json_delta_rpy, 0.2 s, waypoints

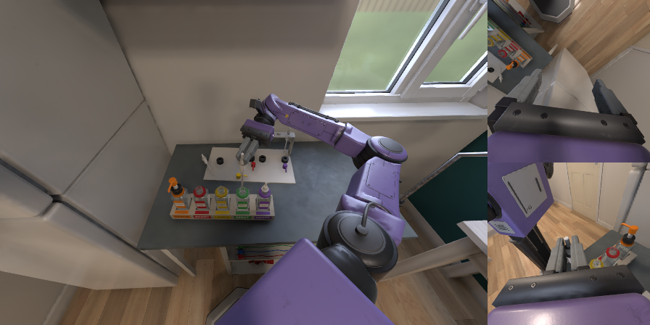R 391 -262 313, -35 88 -33, 93 37 0, 14. L 379 250 534, 0 0 -100, 0 100 0, 94. Base. Head -38 46. Camera 114 -49 653, 55 -43 -72, -61 -79 0

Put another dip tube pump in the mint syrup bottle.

{"right": {"position": {"x": -0.3, "y": 0.3, "z": -14.5}, "rotation": {"roll": -0.8, "pitch": -0.3, "yaw": 0.0}, "grip": 0.00}}
